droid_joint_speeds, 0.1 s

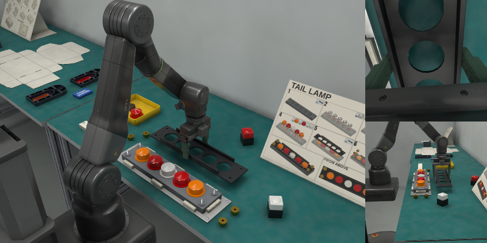R joints -8 35 102 0 43 -82, 480 -7 53, 0 0 -100, 100 -1 0, 92. Torso joints 411. Base. Camera -335 -735 902, 60 58 -55, 69 -73 -2

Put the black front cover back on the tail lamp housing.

[-0.05, -0.54, 0.26, 0.00, 0.28, 0.05, 0.26, -0.001, 0.000, 0.000, 0.00]
